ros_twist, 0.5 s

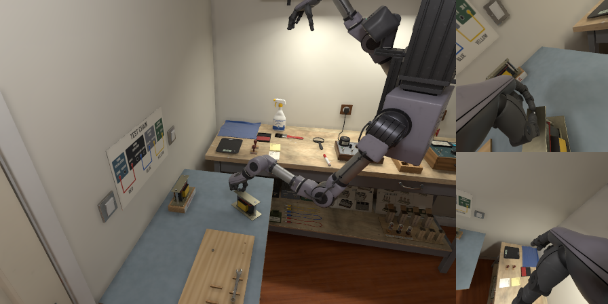R 555 -37 1727, 0 0 -100, 100 0 0, 96, tips 15 -12 123, 26 105 124, 5 106 125, -16 106 122, -40 102 103. L 585 387 988, 1 0 -100, -95 -32 -1, 0, tips 16 -34 109, 22 -55 110, 5 -44 67, -12 -42 60, -27 -38 54. Base. Camera -133 1225 1857, 59 -63 -50, -74 -67 -2

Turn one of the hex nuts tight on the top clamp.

right_twist: {linear: {x: 0.000, y: 0.000, z: 0.000}, angular: {x: 0.00, y: 0.00, z: 0.00}}
right_gripper: {position: 0.096}
right_thumb: {thumb_x: 0.000, thumb_y: 0.000, thumb_z: 0.000}
right_index: {index_x: 0.000, index_y: 0.000, index_z: 0.000}
right_middle: {middle_x: 0.000, middle_y: 0.000, middle_z: 0.000}
right_ring: {ring_x: 0.000, ring_y: 0.000, ring_z: 0.000}
right_little: {little_x: 0.000, little_y: 0.000, little_z: 0.000}
left_twist: {linear: {x: 0.003, y: -0.002, z: 0.000}, angular: {x: -0.01, y: 0.00, z: -0.73}}
left_gripper: {position: 0.000}
left_thumb: {thumb_x: 0.000, thumb_y: -0.004, thumb_z: -0.002}
left_index: {index_x: 0.000, index_y: 0.004, index_z: -0.002}
left_middle: {middle_x: 0.000, middle_y: -0.002, middle_z: -0.003}
left_ring: {ring_x: 0.000, ring_y: 0.000, ring_z: 0.000}
left_little: {little_x: 0.000, little_y: -0.002, little_z: -0.002}
cmd_vel: {linear: {x: 0.000, y: 0.000}, angular: {z: 0.000}}
